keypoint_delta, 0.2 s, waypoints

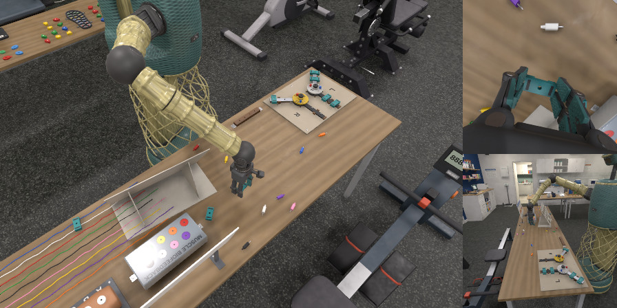R 49 1135 704, 1 100 1, -57 1 -82, 55. Base. Camera 1232, 0 79 61, 100 0 0

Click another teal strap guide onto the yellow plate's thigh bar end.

R538487542496499492504499510 B500500500
